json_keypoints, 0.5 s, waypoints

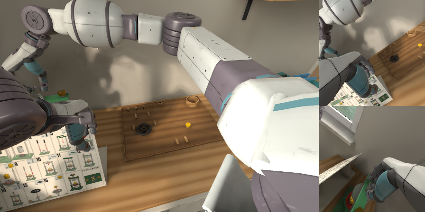R 841 -132 325, 3 4 -100, 51 86 5, 32, tips 21 32 153, 33 84 154, 9 84 154. L 499 -134 297, 0 0 -100, -76 65 0, 36, tips 22 -30 153, 33 -86 155, 9 -86 154. Base. Head -52 42. Camera 180 -67 641, 46 -59 -66, -79 -62 0
{"right": {"points": [838.1, -136.6, 444.9, 828.1, -154.5, 323.8, 854.8, -109.9, 326.2], "thumb": [21.1, 31.7, 153.2], "index": [33.4, 84.1, 154.2], "middle": [9.5, 84.3, 153.9]}, "left": {"points": [499.2, -133.7, 417.1, 478.1, -115.8, 297.1, 520.7, -152.0, 297.2], "thumb": [21.8, -29.6, 153.0], "index": [33.3, -86.2, 154.6], "middle": [9.0, -85.7, 154.1]}, "base": [0.0, 0.0, 0.000], "head": [-0.907, 0.726]}

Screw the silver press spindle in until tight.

{"right": {"points": [840.4, -137.6, 441.1, 851.2, -154.9, 320.5, 833.5, -111.9, 321.7], "thumb": [21.1, 35.7, 153.2], "index": [33.4, 81.1, 154.2], "middle": [9.5, 80.3, 153.9]}, "left": {"points": [498.2, -134.0, 416.0, 477.3, -115.4, 296.0, 519.7, -151.3, 295.9], "thumb": [22.3, -29.6, 153.0], "index": [33.3, -86.1, 154.6], "middle": [8.8, -85.6, 153.7]}, "base": [-0.1, 0.2, 0.000]}
